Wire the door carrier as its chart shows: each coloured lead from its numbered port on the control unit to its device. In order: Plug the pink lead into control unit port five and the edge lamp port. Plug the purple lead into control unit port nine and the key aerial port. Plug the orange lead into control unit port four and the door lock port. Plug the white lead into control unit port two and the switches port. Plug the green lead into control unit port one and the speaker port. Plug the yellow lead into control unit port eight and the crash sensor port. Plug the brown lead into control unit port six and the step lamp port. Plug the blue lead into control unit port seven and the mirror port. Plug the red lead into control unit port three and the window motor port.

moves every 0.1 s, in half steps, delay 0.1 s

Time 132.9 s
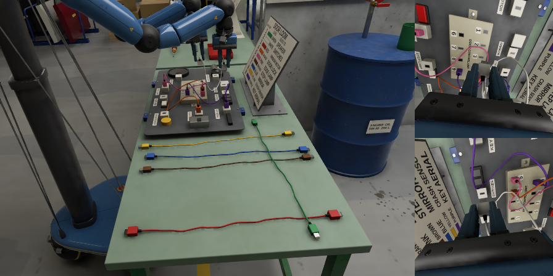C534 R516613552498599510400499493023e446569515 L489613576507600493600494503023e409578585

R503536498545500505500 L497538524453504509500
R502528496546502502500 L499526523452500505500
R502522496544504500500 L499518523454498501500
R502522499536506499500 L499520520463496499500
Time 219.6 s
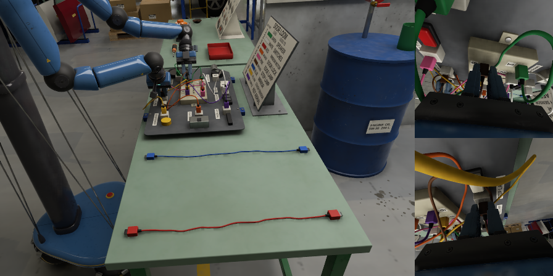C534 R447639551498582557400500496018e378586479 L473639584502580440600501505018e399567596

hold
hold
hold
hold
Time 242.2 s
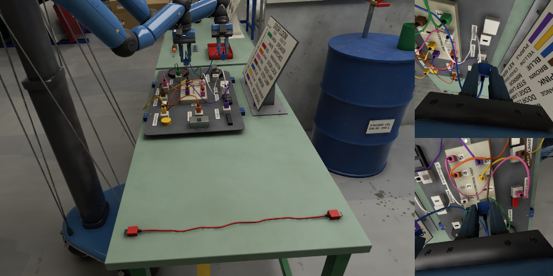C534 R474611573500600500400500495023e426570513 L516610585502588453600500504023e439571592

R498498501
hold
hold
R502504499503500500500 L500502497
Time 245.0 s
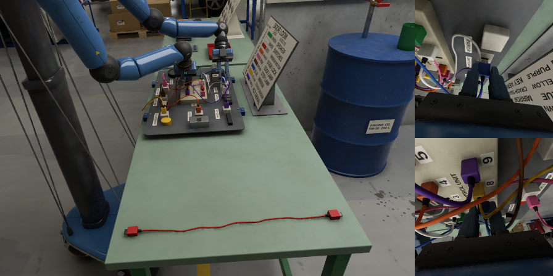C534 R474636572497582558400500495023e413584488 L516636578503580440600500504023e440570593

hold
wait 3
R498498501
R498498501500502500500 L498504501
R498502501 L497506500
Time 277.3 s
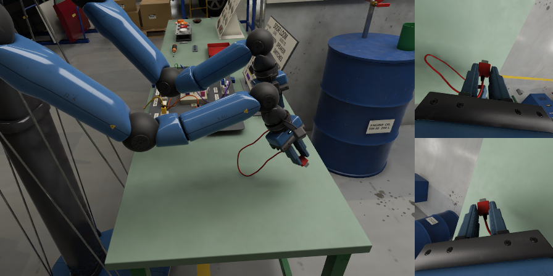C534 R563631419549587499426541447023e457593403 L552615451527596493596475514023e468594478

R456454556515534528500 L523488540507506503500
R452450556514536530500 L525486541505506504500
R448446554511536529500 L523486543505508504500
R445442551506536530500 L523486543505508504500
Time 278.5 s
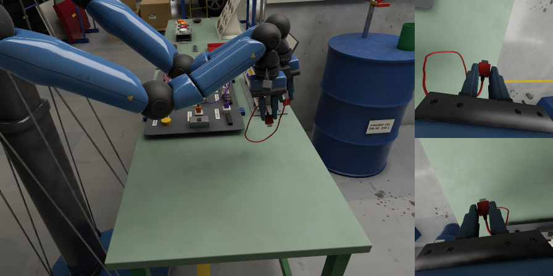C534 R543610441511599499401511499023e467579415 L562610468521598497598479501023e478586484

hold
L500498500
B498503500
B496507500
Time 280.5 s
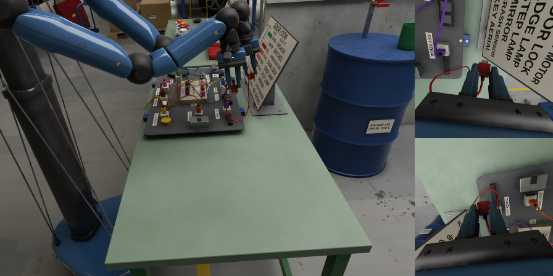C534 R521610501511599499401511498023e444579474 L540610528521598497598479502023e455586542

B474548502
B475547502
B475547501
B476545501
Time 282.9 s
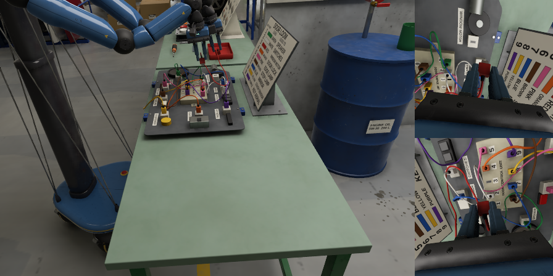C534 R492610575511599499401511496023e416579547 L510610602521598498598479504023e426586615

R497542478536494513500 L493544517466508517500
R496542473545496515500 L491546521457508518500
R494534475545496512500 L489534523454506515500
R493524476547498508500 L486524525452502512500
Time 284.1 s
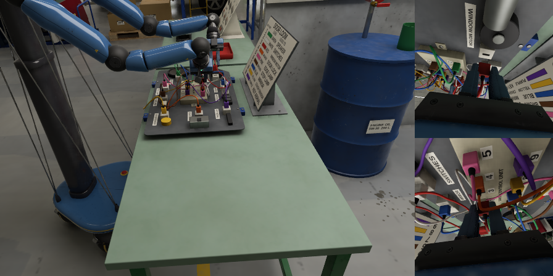C534 R491633567497582558400500496023e413589526 L507633609502580439600500504023e426586635

hold
L500500500
R500500500
hold
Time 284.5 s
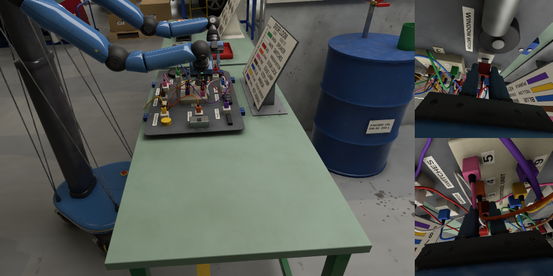C534 R491635567498582557400500496023e413589526 L507635609503580440600500504023e426586635

hold
R500502500 L499500498
R499504498 L499504498
R499506498 L499506498
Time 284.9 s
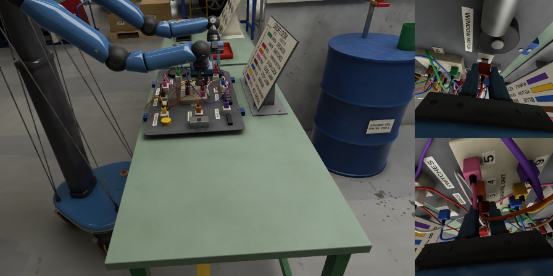C534 R491635567497582557400500496023e413589526 L507636608503580440600500504023e427586634

R500508500 L499508498
R500510500 L500510500
R500510500 L500512500
R500510500
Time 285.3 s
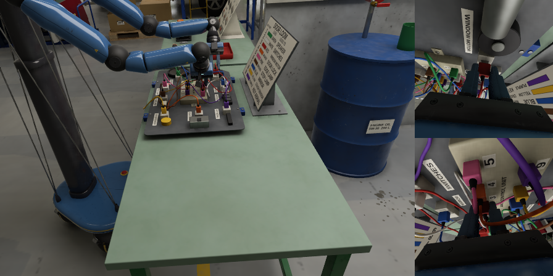C534 R491637567498582557400500496023e413589526 L507637608503580440600500504023e427585634

hold
hold
R500514500 L500516497
R500522500 L500522497
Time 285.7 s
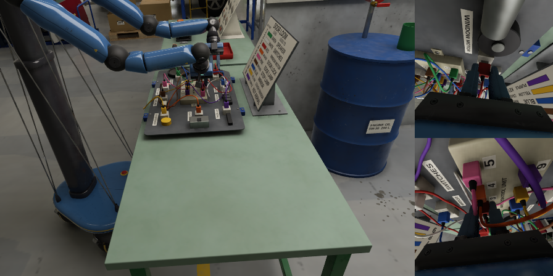C534 R491637567498582558400500496023e413589526 L507637608503579439600500504023e427585635

R500526500 L502524499
R500528500498500501500 L502528499
hold
R501516502 L500518497
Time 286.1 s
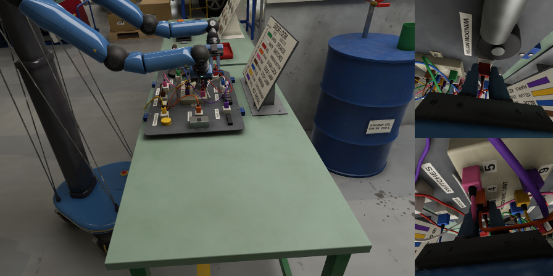C534 R491639567499581559400501496023e413589525 L507639608503579439600499504023e427584635

R501506502 L500508497
R500498500 L500498497
R500496500 L499496498
R500494500
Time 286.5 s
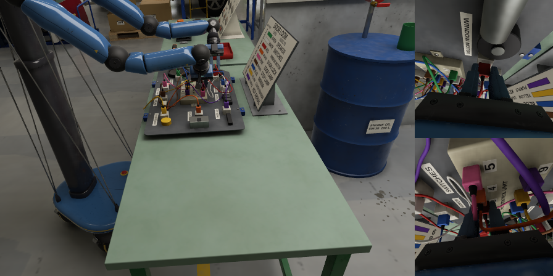C534 R491639567497582558400500496023e413589525 L507639608502580440600501504023e427585634

hold
hold
R497498500500500500500
hold
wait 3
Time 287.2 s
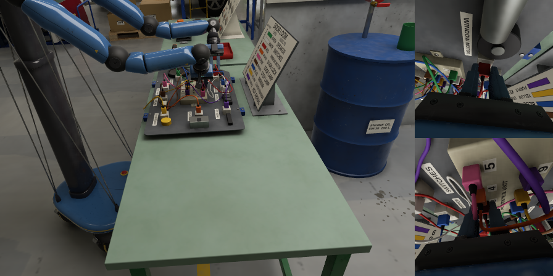C534 R491639567498582557400500496023e412589526 L507639608502580440600500504023e426586634

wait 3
R497498500500500500514 L499496498500500500514
hold
L499496498499500498500
hold
hold
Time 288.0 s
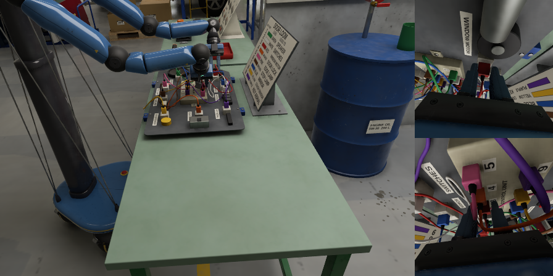C534 R491638567498582557400500496036e412589526 L507638608503580440600500504032e426586634

hold
R500496497 L501496504
R503474490497500500500 L501476512504500499500
R504454485490498497500 L502458516509502499500
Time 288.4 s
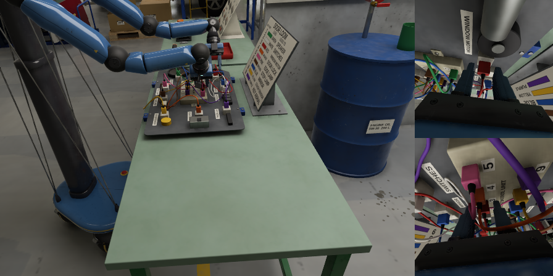C534 R491637567498582557400500496037e412589526 L507637609503580440600500504037e426586634

R503452490482498496500 L500456507516502498500
R501460502474498494500 L500458497528504498500
R502466513464498491500 L504464485535502495500
R503464522457498488500 L507462475540500491500
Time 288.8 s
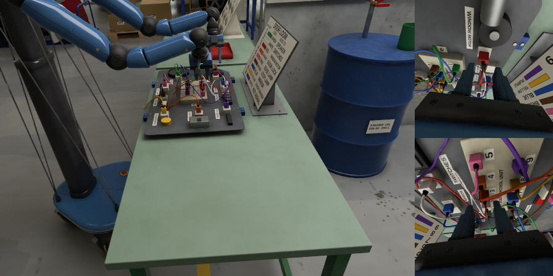C534 R491627566502592539400504494037e413588530 L508627609504590458600496502037e427586630

R504458527458502486500 L506458474544498489500
R502448528458506483500 L505448472541494485500
R500438527459508480500 L502438472539490482500
R497436524463510479500 L499438474534490483500
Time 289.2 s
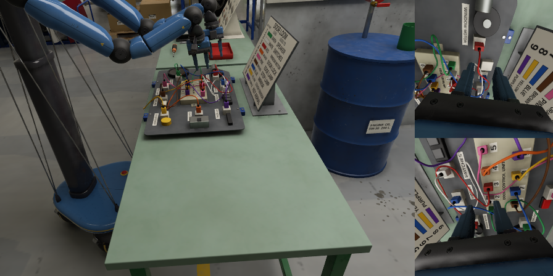C534 R492617571513599511401514494037e413586539 L509617604514598485599486503037e426586621

R498462514479506488500 L497462485520494491500
R499488506494502495500
hold
L503502500500500500500
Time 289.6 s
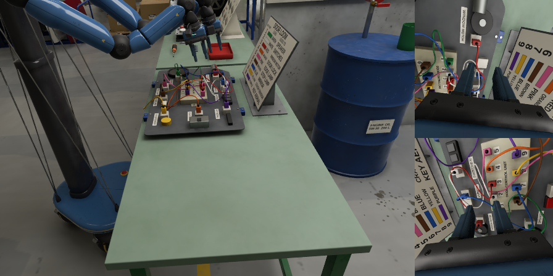C534 R492611574521598498402521496037e411584546 L509611601520598498598480504037e425586615

hold
hold
R500494500 L497494500
R500482500e502484499 L499484498e500486500
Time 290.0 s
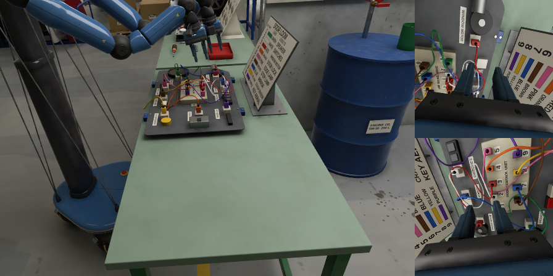C534 R492611574521598498402521496037e412584546 L509611601520598498598480504037e425586615

R500470500e500468500 L500470500e500470500
R500458500e500458500 L500456500e500460500
R497448500e503456500 L498448501e503456500
R497452500e503458500 L500452500e502458499
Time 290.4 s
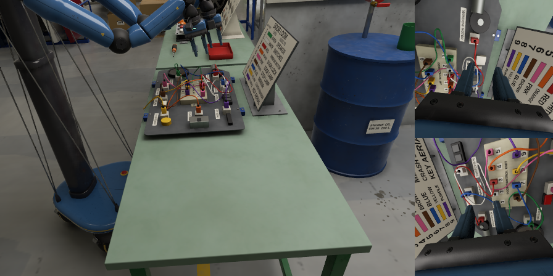C534 R492601574521598498402521496037e412576547 L509601601521598498598480504037e426578615

R497460500e500460500 L500460500e500462500
R500460500e500460500 L500460500e500462500
R500460500e500460500 L500460500e500462500
R500464500e500460500 L500462500e497462500
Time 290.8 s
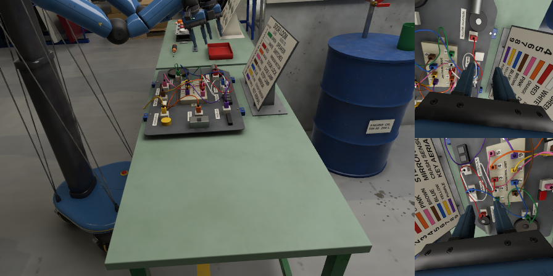C534 R492593574521598498402521496037e412569547 L509593601521598498598479504037e426571615

R500462500e500460500 L497462500e497462500
R498458501e500460500 L497460500e498462501
R497462500e500462500 L500462500e498462501
R499472498e497464500 L500472500e496466501
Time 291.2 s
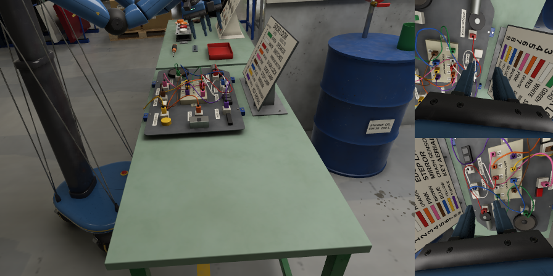C534 R492584574521598498402521496037e412560547 L509585601521598498598480504037e426562615

R500486500e497478500 L500486500e496480501
hold
hold
hold
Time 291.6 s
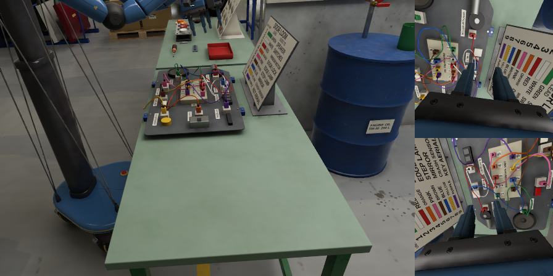C534 R492582574521598498402521496037e412555546 L509582601521598498598480504037e425557615

hold
hold
hold
hold
hold
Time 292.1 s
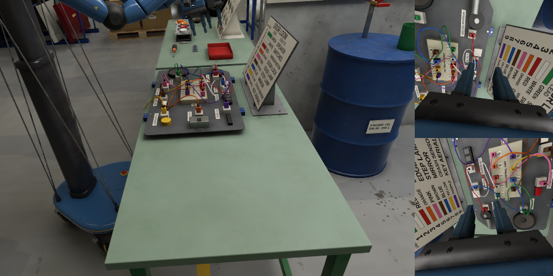C534 R492582574521598498402521496037e412555546 L509582601521598498598480504037e425558615

hold
hold
hold
hold
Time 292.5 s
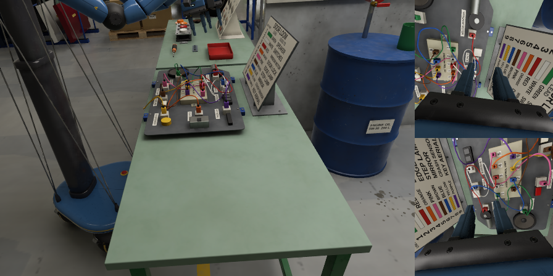C534 R492582574521598498402521496037e412555546 L509582601521598498598480504037e425558615

hold
hold
hold
hold
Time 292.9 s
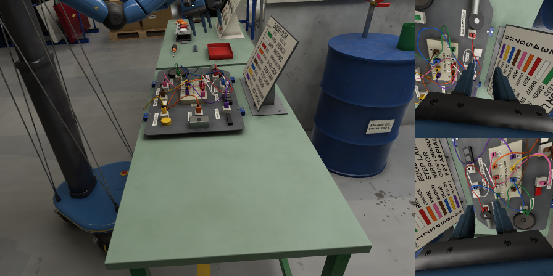C534 R492582574521598498402521496037e412555546 L509582601521598498598480504037e425558615

done
